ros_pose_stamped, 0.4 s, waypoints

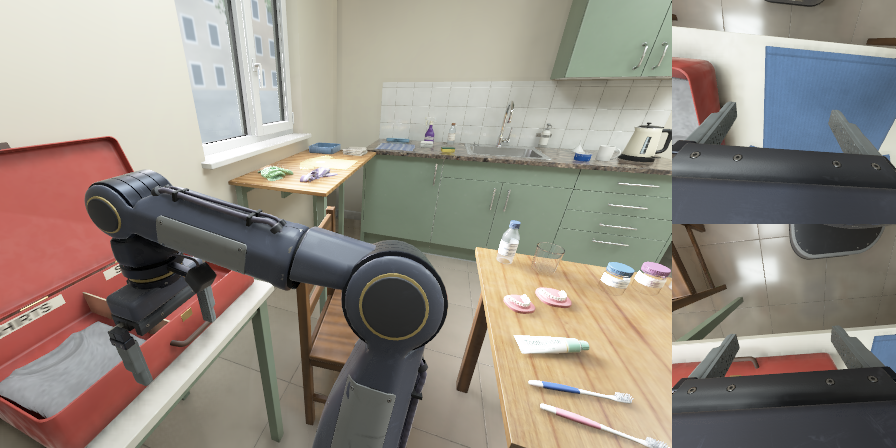R 333 -298 203, 0 0 -100, 0 100 0, 110. L 515 -14 198, 0 0 -100, 0 100 0, 110. Base. Head -70 25. Camera 6 -88 545, 31 -85 -43, -94 -34 0
right_pose: {position: {x: 0.3333, y: -0.2979, z: 0.2027}, orientation: {x: 0.000, y: -1.000, z: -0.001, w: 0.002}}
right_gripper: {position: 0.1100}
left_pose: {position: {x: 0.5152, y: -0.0136, z: 0.1977}, orientation: {x: 0.000, y: -1.000, z: -0.001, w: 0.002}}
left_gripper: {position: 0.1100}
base: {forward: 0.0000, left: 0.0000, turn_left: 0.000}
head: {pan: -1.223, tilt: 0.437}

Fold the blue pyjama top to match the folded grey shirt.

right_pose: {position: {x: 0.3324, y: -0.2976, z: 0.2032}, orientation: {x: 0.000, y: -1.000, z: -0.001, w: 0.002}}
left_pose: {position: {x: 0.5143, y: -0.0135, z: 0.1986}, orientation: {x: 0.000, y: -1.000, z: -0.001, w: 0.002}}
base: {forward: 0.0696, left: -0.0084, turn_left: -0.001}
